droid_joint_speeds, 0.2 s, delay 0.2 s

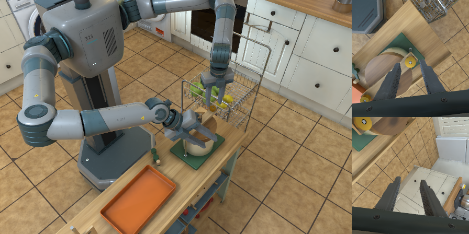R joints 97 35 -102 99 72 -39 123, 756 -48 286, 52 49 -70, 52 47 71, 46. L joints 106 33 -111 97 -78 77 -154, 631 177 242, 0 0 -100, 57 82 0, 46. Torso joints 723. Base. Camera 1048 -582 1090, -43 51 -75, 77 64 0

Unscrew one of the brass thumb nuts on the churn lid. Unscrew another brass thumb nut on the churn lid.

[0.16, -0.51, -0.15, -0.29, 0.71, -0.89, 0.71, 0.64, 0.00, 0.00, 0.00, 0.00, 0.00, 0.00, 0.00, 0.64, -0.003, 0.000, 0.000, 0.00]
